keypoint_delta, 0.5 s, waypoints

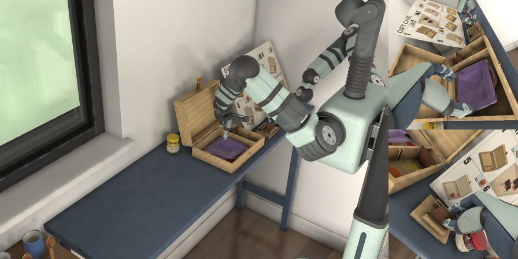R 363 1064 1754, -8 100 4, -81 -9 57, 0, tips 13 32 104, 20 44 106, 5 45 105, -9 35 48. L 147 988 1539, 0 100 -1, -14 -1 -99, 62, tips 12 -2 104, 20 -76 105, 5 -77 105, -9 -34 55. Base. Camera 1119, 1 54 84, 100 -2 0

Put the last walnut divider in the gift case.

R462431473506501496499500502t502512496i498494498m500497498r500501499 L500500500501500504500500495t500499500i500501500m500500500r500500500 B500500500
